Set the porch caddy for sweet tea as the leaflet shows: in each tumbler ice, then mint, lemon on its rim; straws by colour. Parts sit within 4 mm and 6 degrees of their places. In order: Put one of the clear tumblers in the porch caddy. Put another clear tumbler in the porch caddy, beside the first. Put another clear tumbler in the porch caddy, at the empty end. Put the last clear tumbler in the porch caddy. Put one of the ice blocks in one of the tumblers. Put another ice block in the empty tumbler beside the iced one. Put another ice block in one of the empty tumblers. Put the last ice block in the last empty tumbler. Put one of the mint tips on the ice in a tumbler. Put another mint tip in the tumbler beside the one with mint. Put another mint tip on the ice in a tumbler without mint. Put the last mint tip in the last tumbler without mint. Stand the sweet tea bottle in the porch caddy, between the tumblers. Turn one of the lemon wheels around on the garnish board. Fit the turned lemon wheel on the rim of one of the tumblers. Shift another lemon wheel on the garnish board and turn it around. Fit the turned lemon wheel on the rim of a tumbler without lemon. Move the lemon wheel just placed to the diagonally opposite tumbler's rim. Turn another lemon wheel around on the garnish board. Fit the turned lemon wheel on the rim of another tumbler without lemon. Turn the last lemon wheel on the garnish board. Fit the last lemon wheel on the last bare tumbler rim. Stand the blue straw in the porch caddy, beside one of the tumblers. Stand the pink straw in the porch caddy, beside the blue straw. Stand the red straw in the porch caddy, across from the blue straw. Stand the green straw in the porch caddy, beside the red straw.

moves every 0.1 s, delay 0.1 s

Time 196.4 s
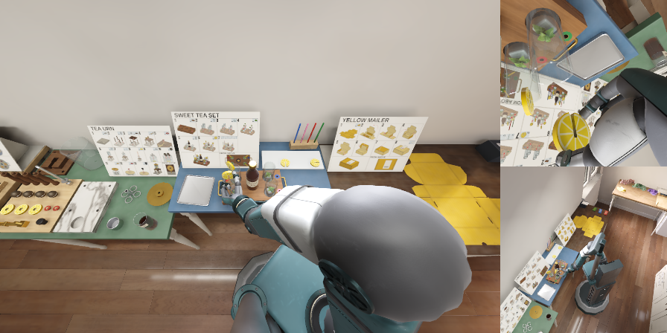C557 R478650330478498598435575487032t515513624i515576626m506544572e526541257 E544557

R497525497
hold
hold
hold
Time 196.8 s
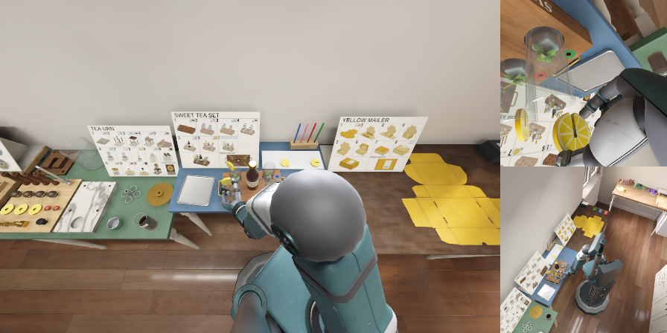C557 R476658330476496597436576487032t515513624i515576626m506544572e517550266 E544557

hold
R499505500500500500500
R499510500501499500500
R499512500
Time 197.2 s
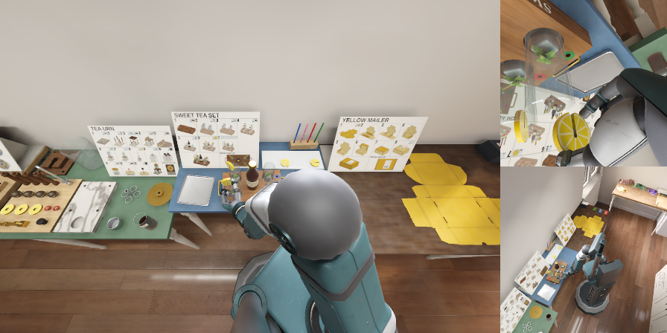C557 R476660330476496597436576487032t515513624i515576626m506544572e517550267 E544557

R500511500
R500511499
R500511500
R500512500
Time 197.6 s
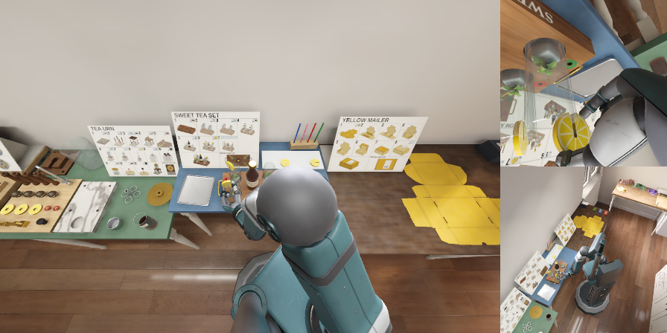C557 R476664330475495597436576487032t515513624i515576626m506544572e513554271 E544557

R500510500
R500506499
hold
hold
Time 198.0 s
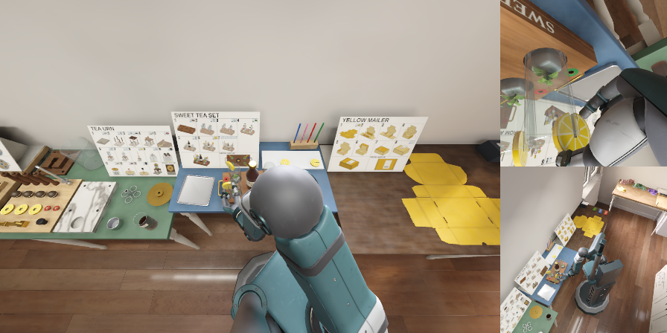C557 R476668330475496597436576487032t515513624i515576626m506544572e511558273 E544557

hold
Rt499501500i500499500
Rt500501500i499500500
Rt500498500i500502500
Rt500496500i500504500
